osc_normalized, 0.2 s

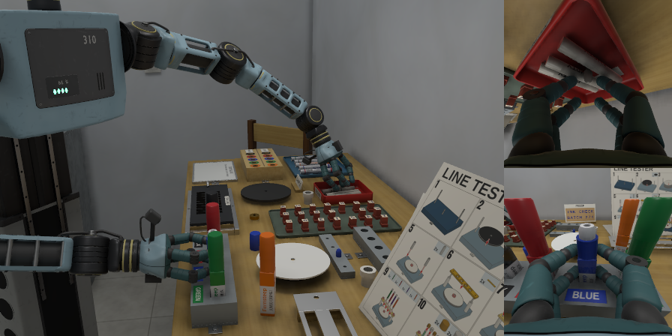R 418 6 82, 77 62 -12, 63 -78 0, 19, tips 19 -18 130, 19 17 131, -19 16 130, -19 -18 130. L 477 634 44, 53 -5 -84, 9 100 0, 26, tips 19 19 131, 19 -23 130, -19 -18 131, -19 18 131. Base. Camera 865 -627 487, -47 84 -29, 88 48 -2

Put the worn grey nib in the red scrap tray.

[0.000, 0.000, 0.000, 0.000, 0.000, 0.000, 0.93, 0.000, 0.000, 0.000, 0.000, 0.000, 0.000, 0.000, 0.000, 0.000, 0.000, 0.000, 0.000, 0.002, -0.008, 0.148, 0.000, 0.000, 0.000, 0.51, 0.000, 0.000, 0.000, 0.000, 0.000, 0.000, 0.000, 0.000, 0.000, 0.000, 0.007, 0.003, 0.000, 0.000, 0.000]
